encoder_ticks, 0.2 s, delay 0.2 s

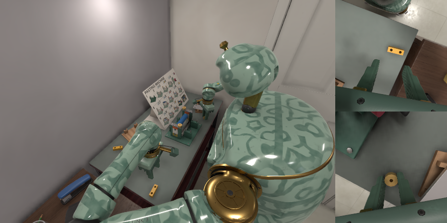R joints 72 97 -88 129 -128 80 -34, 314 -425 819, 0 0 -100, 72 -69 0, 23. L joints 95 44 -79 135 133 -121 -43, 356 152 951, 0 0 -100, -8 100 0, 44. Torso joints 261. Base. Camera 125 425 1514, 40 -69 -61, -88 -48 -3
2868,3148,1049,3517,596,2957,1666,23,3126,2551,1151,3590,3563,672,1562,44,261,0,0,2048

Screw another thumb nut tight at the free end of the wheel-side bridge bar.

2870,3151,1057,3522,600,2967,1650,15,3126,2551,1152,3590,3563,672,1562,44,261,0,0,2048
